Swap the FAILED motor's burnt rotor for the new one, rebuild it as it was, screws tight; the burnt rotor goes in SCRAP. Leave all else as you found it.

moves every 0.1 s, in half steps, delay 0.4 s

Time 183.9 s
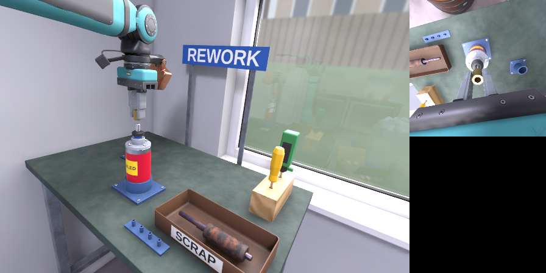C518 R454536390500600500420500560021

R500514498
R500524498
R501528496
R501530496
R500530498
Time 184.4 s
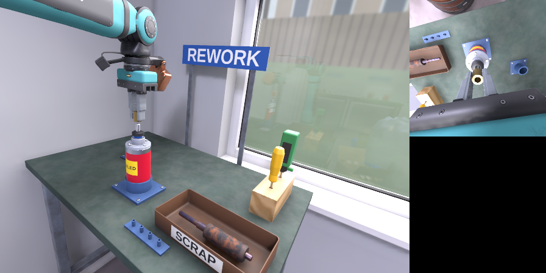C518 R454537390500600500420500560021

R500534498
R498534498
R498526498
hold
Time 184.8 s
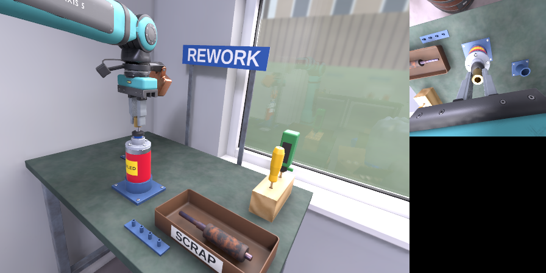C518 R455541389500600500420500560021

hold
hold
R498506498
R498500498498500500517
